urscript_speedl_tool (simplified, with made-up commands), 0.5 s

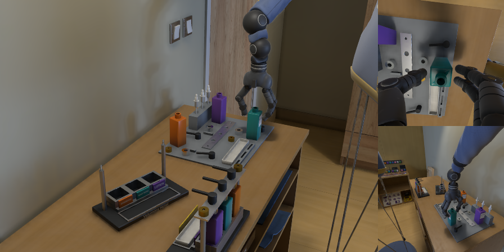R 267 723 1639, 0 100 0, 91 0 -41, 64, tips 0 -44 176, 15 42 178, -15 42 178. Base. Camera 841, 0 43 90, 100 -1 0

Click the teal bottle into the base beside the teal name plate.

speedl(in_tool([0.001, 0.000, 0.003, 0.00, 0.00, 0.00]), a=5)
rq_move(163)
set_thumb([0.000, 0.010, 0.000])
set_index([0.000, -0.009, 0.002])
set_middle([0.000, -0.009, 0.000])
set_base([0.000, 0.000, 0.000])
